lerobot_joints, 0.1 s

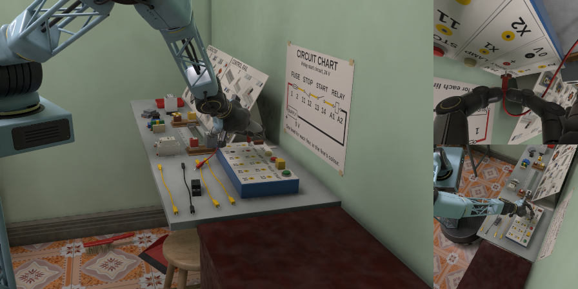R joints 76 58 54 125 -12 -14 -147, 706 -202 106, 75 24 -62, -32 95 -3, 3, tips 0 -16 159, 30 126 155, 0 10 161, -30 124 157. Torso joints 567. Camera -226 -1225 565, 58 74 -34, 79 -62 0
{"j1.pos": 75.9, "j2.pos": 58.1, "j3.pos": 54.2, "j4.pos": 125.2, "j5.pos": -12.0, "j6.pos": -13.8, "j7.pos": -147.2, "grip.pos": 2, "thumb_x.pos": 0.0, "thumb_y.pos": -16.3, "thumb_z.pos": 158.9, "index_x.pos": 30.3, "index_y.pos": 126.1, "index_z.pos": 155.4, "middle_x.pos": 0.0, "middle_y.pos": 10.0, "middle_z.pos": 160.9, "ring_x.pos": -30.3, "ring_y.pos": 124.2, "ring_z.pos": 157.4, "t1.pos": 567.3}

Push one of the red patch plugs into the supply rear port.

{"j1.pos": 75.9, "j2.pos": 58.1, "j3.pos": 54.2, "j4.pos": 125.2, "j5.pos": -12.0, "j6.pos": -13.9, "j7.pos": -147.2, "grip.pos": 0, "thumb_x.pos": 0.0, "thumb_y.pos": -9.1, "thumb_z.pos": 154.6, "index_x.pos": 30.3, "index_y.pos": 125.4, "index_z.pos": 155.7, "middle_x.pos": 0.0, "middle_y.pos": -1.8, "middle_z.pos": 153.9, "ring_x.pos": -30.3, "ring_y.pos": 123.8, "ring_z.pos": 158.2, "t1.pos": 567.3}
